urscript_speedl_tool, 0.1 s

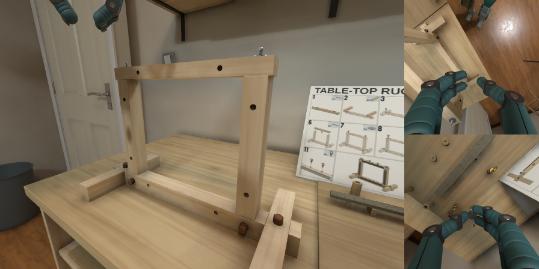R 719 141 182, -1 100 5, -28 -5 96, 6, tips 0 -13 145, 12 9 146, -12 11 146. L -152 -91 265, -1 100 0, -91 -1 -41, 18, tips 0 18 145, 12 -17 146, -12 -17 147. Base. Head 0 15. Camera 266, 0 27 96, 100 0 0

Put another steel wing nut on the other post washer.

speedl(in_tool([0.000, 0.000, 0.000, 0.00, 0.00, 0.00]), a=5) # right
rq_move(255) # right
set_thumb([0.000, 0.000, 0.000]) # right
set_index([0.000, 0.000, 0.000]) # right
set_middle([0.000, 0.000, 0.000]) # right
speedl(in_tool([0.000, 0.000, 0.000, 0.00, 0.00, 0.00]), a=5) # left
rq_move(219) # left
set_thumb([0.000, 0.000, 0.000]) # left
set_index([0.000, 0.000, 0.000]) # left
set_middle([0.000, 0.000, 0.000]) # left
set_base([0.000, 0.000, 0.00])
set_head([0.00, 0.00])
